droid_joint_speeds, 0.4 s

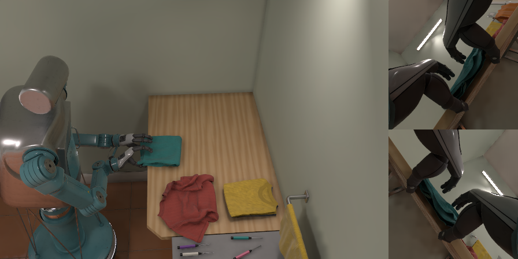R joints 38 -2 -98 72 -76 -87 92, 453 90 781, 92 -6 -38, 38 28 88, 75, tips 15 3 124, 21 92 126, 4 93 125. L joints -15 -1 1 102 -31 31 14, 459 181 782, 93 -6 -37, -34 33 -88, 77, tips 15 -2 125, 21 -93 126, 4 -93 125. Torso joints 245. Base. Camera 482 -1171 2220, 11 70 -71, 99 -14 2

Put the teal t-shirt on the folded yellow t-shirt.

[-0.08, 0.03, 0.12, 0.06, -0.10, 0.07, -0.09, 0.34, 0.001, 0.018, 0.000, -0.001, -0.017, 0.000, 0.000, -0.018, 0.000, -0.02, 0.01, -0.01, 0.06, -0.01, -0.04, 0.02, 0.31, 0.001, -0.014, 0.000, -0.001, 0.016, 0.000, 0.000, 0.019, 0.001, 0.001, 0.000, 0.000, 0.000]
